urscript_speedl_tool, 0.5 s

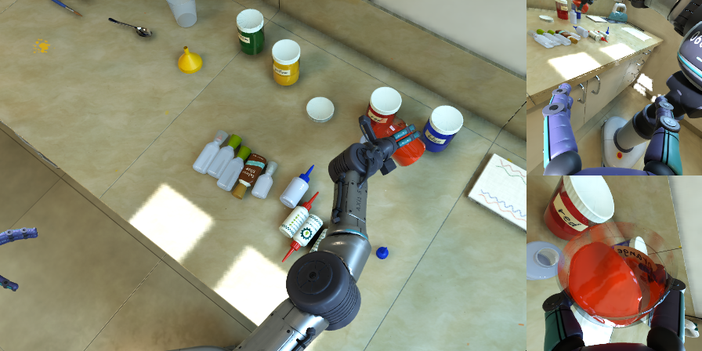R 229 741 409, 64 51 58, 61 -79 2, 49, tips 0 -29 95, 8 30 96, -8 33 97. L -445 717 177, 94 33 -7, 0 -20 -98, 83, tips 0 50 96, 8 -49 97, -8 -49 97. Camera 840, -4 91 41, 100 4 0

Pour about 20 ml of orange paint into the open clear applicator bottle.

speedl(in_tool([0.000, 0.000, 0.000, 0.00, 0.00, 0.00]), a=5) # right
rq_move(151) # right
set_thumb([0.000, 0.000, 0.000]) # right
set_index([0.000, 0.000, 0.000]) # right
set_middle([0.000, 0.000, 0.000]) # right
speedl(in_tool([0.000, 0.000, 0.000, 0.00, 0.00, 0.00]), a=5) # left
rq_move(0) # left
set_thumb([0.000, 0.000, 0.000]) # left
set_index([0.000, 0.000, 0.000]) # left
set_middle([0.000, 0.000, 0.000]) # left
